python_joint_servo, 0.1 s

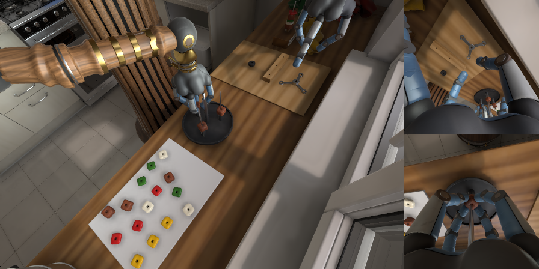R joints 38 60 -115 109 52 -79 35, 494 -47 79, 0 0 -100, 68 73 0, 26, tips 0 -23 178, 23 0 178, 0 23 178, -23 0 178. L joints 57 83 -111 95 80 -69 -127, 675 368 198, 0 0 -100, 98 20 0, 36, tips 0 28 179, 146 0 157, 0 -28 179, -146 0 157. Torso joints 528. Camera 904 -294 637, -44 26 -86, 66 74 -11
right.servo_j([0.655, 1.040, -2.014, 1.905, 0.909, -1.386, 0.615])
right.gripper.move(0.026)
right.move_thumb(0.000, -0.023, 0.178)
right.move_index(0.023, 0.000, 0.178)
right.move_middle(0.000, 0.023, 0.178)
right.move_ring(-0.023, 0.000, 0.178)
left.servo_j([0.994, 1.446, -1.945, 1.664, 1.396, -1.207, -2.216])
left.gripper.move(0.036)
left.move_thumb(0.000, 0.028, 0.179)
left.move_index(0.146, 0.000, 0.157)
left.move_middle(0.000, -0.028, 0.179)
left.move_ring(-0.146, 0.000, 0.157)
torso.move(0.528)

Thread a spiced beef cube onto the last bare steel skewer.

right.servo_j([0.659, 1.038, -2.019, 1.903, 0.904, -1.380, 0.615])
right.gripper.move(0.012)
right.move_thumb(0.000, -0.016, 0.175)
right.move_index(0.013, -0.002, 0.173)
right.move_middle(-0.001, 0.014, 0.174)
right.move_ring(-0.013, 0.001, 0.173)
